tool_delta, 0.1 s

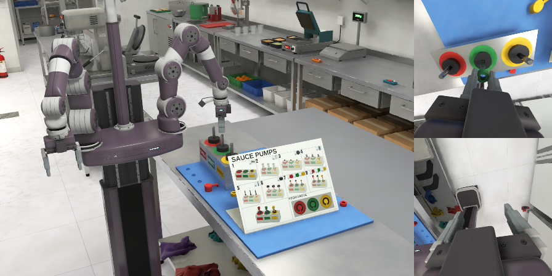R -519 678 1456, 0 100 0, -92 0 -40, 94. L 36 779 2048, 1 100 1, -3 1 -100, 26. Base. Camera 1023, -2 37 93, 100 4 0

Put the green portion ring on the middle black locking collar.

R500500500 L499500506500500500495
